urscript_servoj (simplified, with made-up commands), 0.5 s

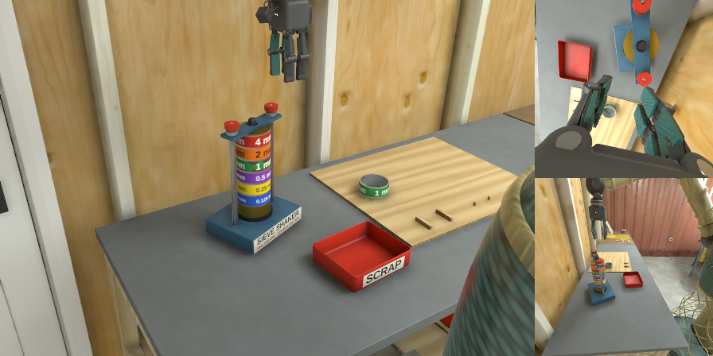R joints 141 3 18 73 -15 -71 106, 869 -106 389, -1 -1 -100, 100 4 -1, 46. Torso joints 638. Camera -89 432 718, 78 -40 -48, -46 -89 0
servoj([2.4575, 0.0524, 0.3226, 1.2728, -0.2591, -1.2401, 1.8429])
rq_move(150)
set_torso([0.638])

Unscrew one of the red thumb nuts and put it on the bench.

servoj([2.3644, -0.0608, 0.1986, 1.1810, -0.1062, -1.1889, 2.3162])
